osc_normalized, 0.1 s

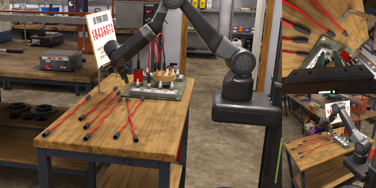R 625 -44 97, -10 -61 -79, 67 -63 40, 28. Base. Camera 190 1677 576, 19 -94 -30, -98 -20 2

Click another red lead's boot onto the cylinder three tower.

[-0.035, 0.072, 0.003, -0.014, 0.103, 0.214, 0.48, 0.000, 0.000, 0.000]
